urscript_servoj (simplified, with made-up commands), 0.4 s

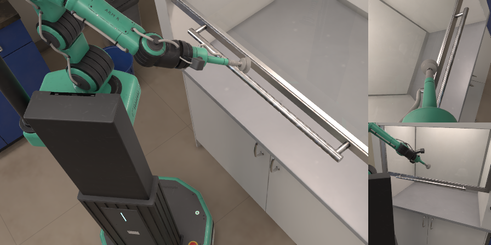R joints 108 -15 -2 141 -93 -32 -55, 64 -440 1391, 28 -81 -50, -70 18 -69, 40. Torso joints 923. Camera -702 -487 2289, 53 17 -83, 13 -98 -12
servoj([1.8904, -0.2543, -0.0393, 2.4666, -1.6260, -0.5547, -0.9523])
rq_move(0)
set_torso([0.923])

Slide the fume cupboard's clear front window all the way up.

servoj([1.8816, -0.2546, -0.0395, 2.4662, -1.6236, -0.5491, -0.9493])
